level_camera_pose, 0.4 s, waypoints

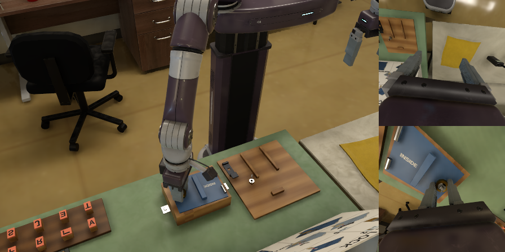R -40 758 527, 1 100 1, -32 1 -95, 29. L 454 494 763, 0 100 0, 95 0 30, 94. Base. Camera 818, -1 70 72, 100 2 0
R490689382501600501468501405029 L613623441500600500595500530094 B500500500

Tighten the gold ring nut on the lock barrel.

R490689382501600501464501407001
